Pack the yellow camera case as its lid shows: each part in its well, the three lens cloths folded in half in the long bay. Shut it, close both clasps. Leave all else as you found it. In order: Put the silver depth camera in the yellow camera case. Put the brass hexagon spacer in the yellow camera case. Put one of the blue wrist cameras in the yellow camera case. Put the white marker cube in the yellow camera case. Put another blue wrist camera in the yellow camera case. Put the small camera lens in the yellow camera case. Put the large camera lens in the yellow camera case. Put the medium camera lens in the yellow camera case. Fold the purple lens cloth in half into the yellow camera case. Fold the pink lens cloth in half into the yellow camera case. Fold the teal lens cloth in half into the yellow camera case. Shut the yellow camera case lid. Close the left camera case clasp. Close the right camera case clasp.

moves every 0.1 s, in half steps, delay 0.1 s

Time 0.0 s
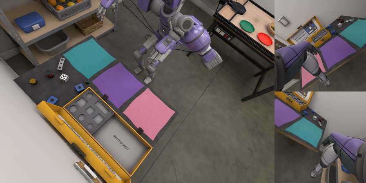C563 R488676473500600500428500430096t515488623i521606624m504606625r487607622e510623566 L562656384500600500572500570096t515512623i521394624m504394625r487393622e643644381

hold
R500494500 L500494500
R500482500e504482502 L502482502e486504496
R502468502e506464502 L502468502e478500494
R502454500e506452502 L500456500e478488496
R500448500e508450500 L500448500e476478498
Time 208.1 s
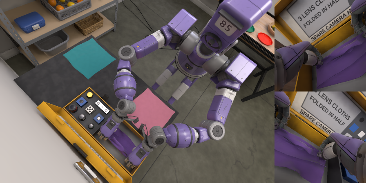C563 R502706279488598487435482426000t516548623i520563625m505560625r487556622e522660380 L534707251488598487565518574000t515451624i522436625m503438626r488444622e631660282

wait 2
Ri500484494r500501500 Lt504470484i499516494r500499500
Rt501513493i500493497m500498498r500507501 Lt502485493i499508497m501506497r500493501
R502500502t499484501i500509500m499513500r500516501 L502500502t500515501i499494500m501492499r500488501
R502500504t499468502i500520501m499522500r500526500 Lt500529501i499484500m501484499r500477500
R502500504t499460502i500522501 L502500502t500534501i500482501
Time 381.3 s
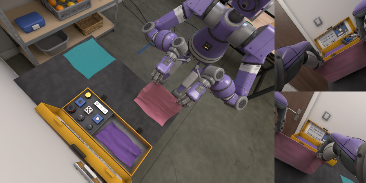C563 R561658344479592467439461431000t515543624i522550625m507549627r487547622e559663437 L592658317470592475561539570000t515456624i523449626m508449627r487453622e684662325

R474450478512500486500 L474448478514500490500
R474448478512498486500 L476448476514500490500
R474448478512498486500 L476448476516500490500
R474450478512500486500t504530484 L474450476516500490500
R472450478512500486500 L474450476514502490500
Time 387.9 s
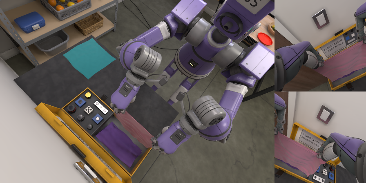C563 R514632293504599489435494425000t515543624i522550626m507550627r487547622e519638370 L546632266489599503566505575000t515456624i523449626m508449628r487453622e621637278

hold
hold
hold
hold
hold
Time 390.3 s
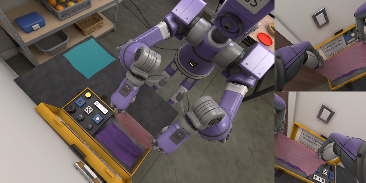C563 R514633293504599489435494425000t515543624i522550626m507550627r487547622e519639371 L546633266489599503566505575000t515456624i523449626m508449628r487453622e622639279

R502528500 L502526500
R502530500502500498500 L502530500
R502530500 L504530502
R504530500 L504530502502500500500
R504530500502500498500 L502530500
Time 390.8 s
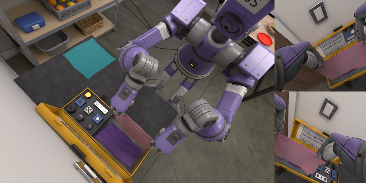C563 R515641294505599491434496425000t515543624i522550626m507550627r487547622e520644373 L547641266490599504566504575000t515456624i523449626m508449628r487453622e625644280

R502530500 L502530500502500498500
R500528498502500498500 L500528500502500498500
R498528496502500498500 L496528496504500498500
R492524490502500498500 L492526490
R488520486 L488522486
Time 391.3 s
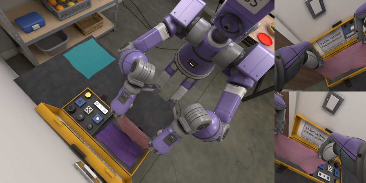C563 R515648293507599492434499425000t515543624i522550626m507550627r487547622e521647374 L547648266491599506566501575000t515456624i523449626m508449628r487453622e626647281

R484520484 L486520484
R484520484 L486520484
R486522484 L484520484
R486522484 L486522484
R486522484 L486522484
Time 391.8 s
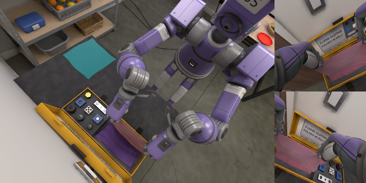C563 R511654289508599493434500425000t515543624i522550626m507550627r487547622e523648373 L543654261491599507566501575000t515456624i523449626m508449628r487453622e625648282

R488520484 L486522484500500500500
R486522484 L486522484
R486522486 L488522484
R486522486 L488522486
R486522484 L486522484
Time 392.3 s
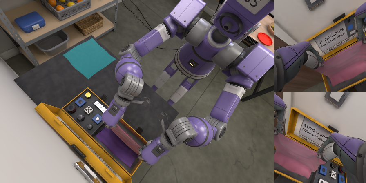C563 R507660285508599493434500425000t515543624i522550626m507550627r487547622e524649372 L539660257492599507566500575000t515456624i523449626m508449628r487453622e624649283

R486522484 L486520484
R486520484 L486520484
R486520484 L486522486
R486522484 L486522486
R486522486 L486522484
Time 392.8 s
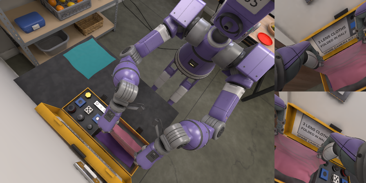C563 R504666280508599493434500425000t515543624i522550626m507550627r487547622e525649370 L535666253492599507566500575000t515456624i523449626m508449628r487453622e622649284

R486522486 L488520484
R486522484 L486520484
R488520484 L486522484
R488520484 L486522484
R486522484 L488522484
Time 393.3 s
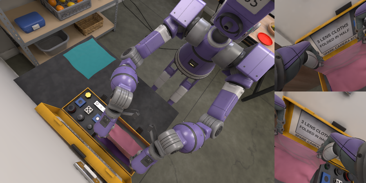C563 R500671276508599493434500425000t515543624i522550626m507550627r487547622e526648368 L532671249492599507566500575000t515456624i523449626m508449628r487453622e620648285

R486522484 L488520486
R486522486 L486522486
R488520488 L486522486
R490520488 L490520488
R492516490 L492516492
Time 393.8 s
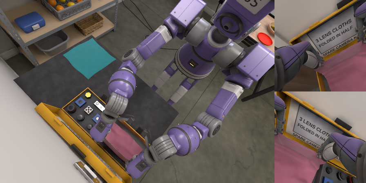C563 R497677272508599493434500425000t515543624i522550626m507550627r487547622e528647364 L528677245492599507566500575000t515456624i523449626m508449628r487453622e617647286

R494512494 L494510494
hold
L500502498
hold
hold
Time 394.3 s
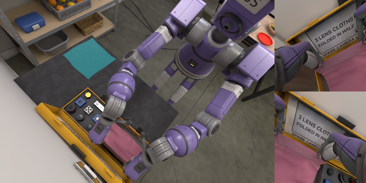C563 R496679271508599493434499425000t515543624i522550626m507550627r487547622e529647364 L527679244492599507566501575000t515456624i523449626m508449628r487453622e616647286

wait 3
R500504502 L500504502
R502510504502500500500 L502510504500500498500
R504516506 L504516508
R506518510502500498500 L508518510502500498500
R510520514502500496500 L512520512
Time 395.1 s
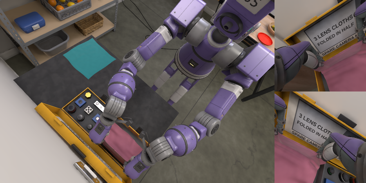C563 R496682272508599494434500425000t515543624i522550626m507550627r487547622e529649365 L528682245493599507566500575000t515456624i523449626m508449628r487453622e617649287

R512518514504500496500 L512518514504500498500
R512522516 L512520516504500496500
R512520514504500498500 L512520514504500496500
R514520514 L514522516
R514520514504500496500 L514520514504500498500
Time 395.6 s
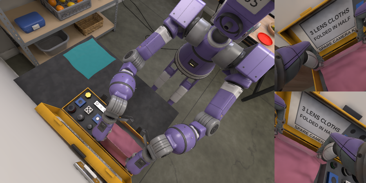C563 R500687276510599496434504425000t515543624i522550626m507550627r487547622e529653368 L531687249495599510566496575000t515456624i523449626m508449628r487453622e620653288

R514520516 L514520514504500496500e514508498
R512522516504500496500 L514520514
R512522516 L512520516504500498500
R512518514504500498500e498508514 L512520514504500496500
R512520514504500496500e498506514 L514520514504500496500
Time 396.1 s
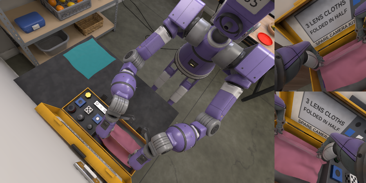C563 R503693280513599499435508425000t515543624i522550626m507550627r487547622e530656372 L535692253497599513566492575000t515456624i523449626m508449628r487453622e623656288

R512518514504500496500 L514520514504500496500
R514520516 L514520514
R514522516504500498500 L514522516504500498500
R514520516504500496500 L512520516504500496500
R512520516504500496500 L512520514504500496500
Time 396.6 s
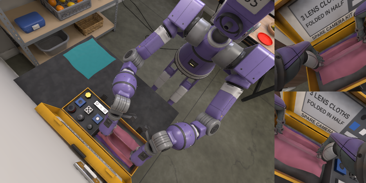C563 R506697284515599502435511425000t515543624i522550626m507550627r487547622e530658374 L538697257500599515565489575000t515456624i523449626m508449628r487453622e626659289

R512520516504500496500 L512520514504500496500
R512518514504500496500 L514518514
R512520514 L514518514504500498500
R512518514504500498500 L514518514504500496500
R510514510 L510514510
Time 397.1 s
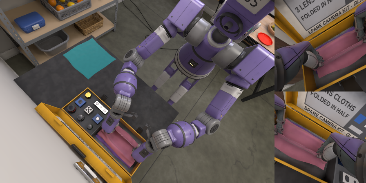C563 R510703289518598505435516426000t515544624i522550626m507550627r487547622e531662378 L542703261503598519565484574000t515456624i523449626m508449628r487453622e629662291

R506510506502500498500 L506510506
L502506502502500500500
R500500502
hold
hold
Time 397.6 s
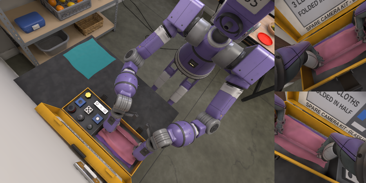C563 R511705290519598507435518426000t515544624i522550626m507550627r487547622e532662378 L543705262504598520565482574000t515456624i523449626m508449628r487453622e629663291

Rt504528485i496480490 Lt504470484
Rt502520490i497486493m497492494r500503500 Lt503479490i497513494m496509494r500496500
Rt501503497i499501499m497502497r500506499 Lt501497497i499501498m497499497r500494499
Rt500490501i500504499m498511500r500512500 Lt501511501i499491500m498490499r500488500
Rt501487502i501511500m500512500r500508500 L502500500t501513501i499487500m499489499r501492500
Rt502487502i499510499m500510499r500509500 Lt501514501i498490499m499492498r500491501
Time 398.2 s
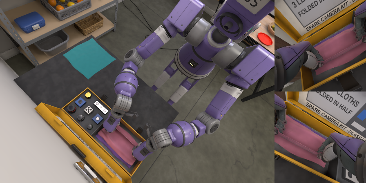C563 R511705290519598507435518426000t514542622i522554626m504554626r487553621e532662378 L543705262504598520565482574000t514457623i522446626m505445626r487447621e629663291

Rt501494501i499507500m500503499 Lt500506501i499496500m499498499r500495500
Rt500499500i500501500 Lt500501500i500501500
Lt500497500i500499500m500499500r500501500
R500496500 L500496500t501492498i500503499m500501499r500504500
R500492500t500501500i500499500 L500492500t501490497i500504498m500502499
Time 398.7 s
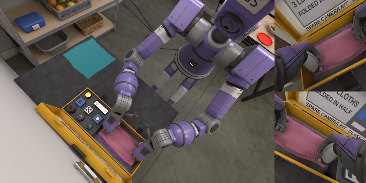C563 R511705290519598507435518426016t515531624i521562625m504562625r487562621e532662378 L543705262504598520565482574015t515468624i521438625m504438625r487438622e629663291

R500488500 L500486500t501491498i500504499
R500484500 L500482500i500503500m500502500r500501500
R500476500 L500476500t499508502i500498501m500499501r500496500
R500472500 L500474500
R500468500 L500470500
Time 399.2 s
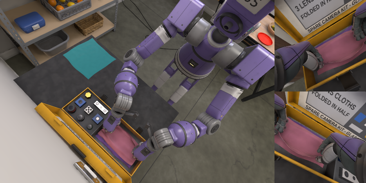C563 R512700290519598507435518426014t515532624i521561625m504562625r487562621e531661378 L543700262504598520565483574007t515462623i521441625m504439625r487440622e629661290

R500464500 L498464500
R500458500 L498458500
R500458500 L500456502
R500460500 L500458500
R500466498 L500466498
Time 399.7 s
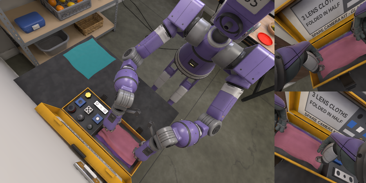C563 R511690290519598507435518426014t515532624i521561625m504562625r487562621e528658377 L543690263504598520565483574014t515467624i521439625m504439625r487438622e628658288

R500480500 L500480500
R500492500
hold
hold
R506500504496500504500t500497500i500503500m500503500r500503500 L504500506496500502500t500504500i500496500m500497500r500497500
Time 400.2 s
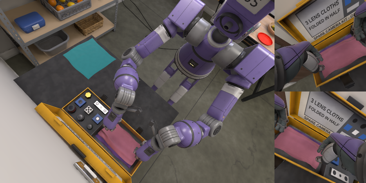C563 R511686290519598507435518426014t515532624i521561625m504562625r487562621e528657376 L543686262504598520565482574014t515467624i521439625m504439625r487438622e627657287

R512498512492500508500t500491500i500509500m500508500r500508500 L510498512490500506500t500509500i500491500m500491500r500491500
R520498522488500514500t500486500i500514500m500513500r500511500 L520496520484498510500t500514500i500486500m500486500r500487500
R526496528484500518500t500483500i500517500m500514500r500512501 L526496526480498514500t500517500i500483500m500483500r500483500
R530496530482500520500t500482500i500517500m500516500r500516501e502528558 L530496530478500516500t500518500i500482500m500484500r500487501e558528506
R532494532480502522500t500487500i500512500m500513500r500514500 L532496532476500518500t500513500m500488500r500487500
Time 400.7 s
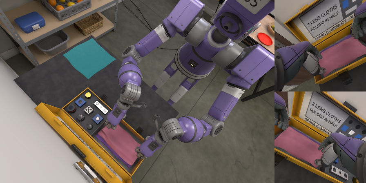C563 R515685294508600496434502425045t515517625i521578625m504576625r487575622e529664387 L547685267495600507565498576046t515483624i521422625m504422625r487422622e638664289

R532496532480502522500i500507500m500509500r500510499 L532496534476500518500
R532496534480500522500 L532496534476500516500
R532500534480500520500r500502500 L530498534476498516500
R532504532480502520500 L530502532476498518500
R532510534480502522500 L532510534476500518500
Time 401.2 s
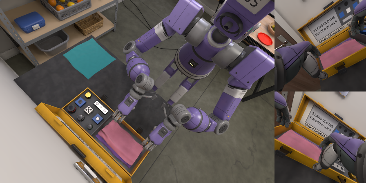C563 R523684302488597477436475428066t515506625i521587625m504587625r487588621e533671403 L555684275479597484562526574066t515493624i521413625m504413625r487412622e653671294

R532514532480502522500 L532516532476500516500
R532520534480502522500 L532522532476500516500e558518532
R532524532480500522500 L530524532476498518500e558516534
R530524532480500524500 L530524532476498518500
R530524532480502522500e536512556 L530524532476500516500
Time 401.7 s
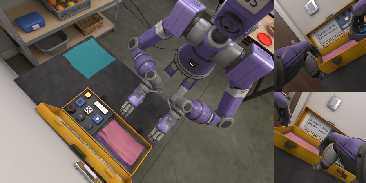C563 R531688311469586460443449436066t515506625i521587625m504587625r487588622e542677419 L563688283464586463556551566066t515493624i521413625m504413625r487412622e668676304

R530524530480502522500 L528522530476500516500
R526522528482502520500 L526522526478500516500
R520518522486500516500 L522518520482500512500
R514512514492500510500 L514512516488500508500
R506508506496500506500 L506506508
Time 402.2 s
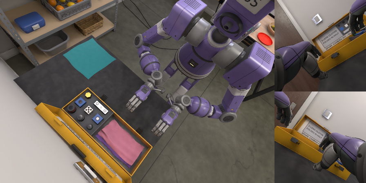C563 R537693317455572447453431446066t515506625i521587625m504587625r487588622e550678430 L569693289454572448548569554066t515493624i521413625m504413625r487412622e678678312

hold
hold
hold
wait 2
B499498500
B498495500
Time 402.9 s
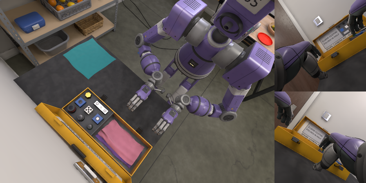C563 R538693318453571447454429447066t515506625i521587625m504587625r487588622e550678430 L570693290453571447547570553066t515493624i521413625m504413625r487412622e678678313

B497492500
B496489500
R500500502 B495487500
B494485499
B492483499
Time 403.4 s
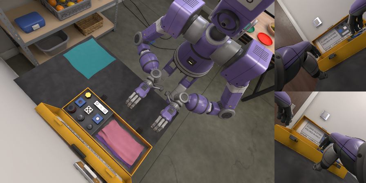C563 R535693323453571447454429447066t515506625i521587625m504587625r487588622e548678436 L567693295453571447547570553066t515493624i521413625m504413625r487412622e675678319

B491480500
B491478500
B491475499
B490473499
B488472500
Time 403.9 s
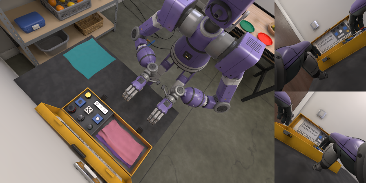C563 R529693335453571447453429447066t515506625i521587625m504587625r487588622e542678448 L561693306453571448547570553066t515493624i521413625m504413625r487412622e669678331

B487470500
B487468499
B487467499
B486465499
B485463500
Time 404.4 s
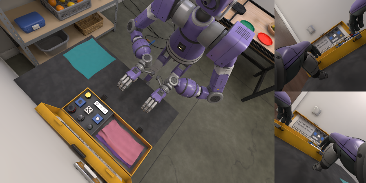C563 R521694351453571447453429447066t515506625i521587625m504587625r487588622e534678465 L553693323453571448548570553066t515493624i521413625m504413625r487412622e661678347

B485463499
B484462499
B484461499
B484460500
B484459499
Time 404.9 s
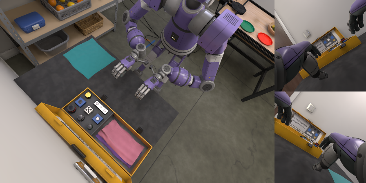C563 R512693369453571447453429447066t515506625i521587625m504587625r487588622e526678481 L544693341453571448548570553066t515493624i521413625m504413625r487412622e653678363

B483459499
B483460499
B483460499
B484460499
B484460499
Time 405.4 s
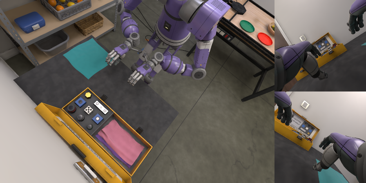C563 R501693393453571447453429447066t515506625i521587625m504587625r487588622e514678507 L533693364453571448548570553066t515493624i521413625m504413625r487412622e640678388

B484460500
B484461500
B485462499
B485464499
B486465499
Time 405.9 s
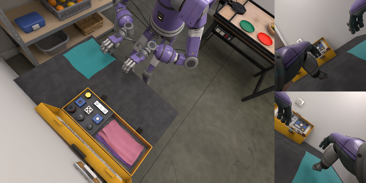C563 R491693414453571447453429447066t515506625i521587625m504587625r487588622e504678527 L522693385453571448548570552066t515493624i521413625m504413625r487412622e630678408

B486466499
B487467499
B487469500
B488471500
B489473500
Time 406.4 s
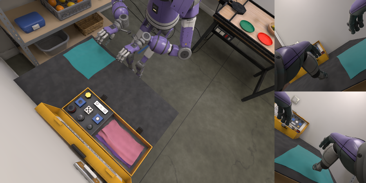C563 R482693431453571447453429447066t515506625i521587625m504587625r487588622e496678544 L514693402453571448548570552066t515493624i521413625m504413625r487412622e622678425

B490475499
B491477499
B492479499
B492481500
B493484500
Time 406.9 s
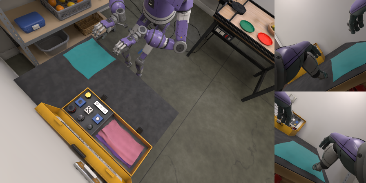C563 R476693444452571448453429448066t515506625i521587625m504587625r487588622e491678556 L508693415452571448548570552066t515493624i521413625m504413625r487412622e616678437

B494486500
B496489500
B497492500
B498494500
B498496500
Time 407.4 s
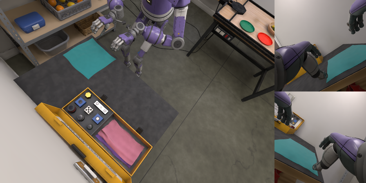C563 R473693450452571448453429448066t515506625i521587625m504587625r487588622e488678562 L505693421452571448548570552066t515493624i521413625m504413625r487412622e614678442

hold
hold
hold
hold
hold
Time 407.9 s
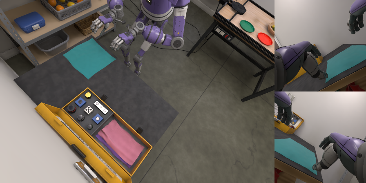C563 R473693450452571448453429448066t515506625i521587625m504587625r487588622e488678562 L505693421452571448548570552066t515493624i521413625m504413625r487412622e614678443

R500506500 L500506500
R498516500 L498516500
R496526500 L496526500
R496532498 L496532500
R496536498 L496538498
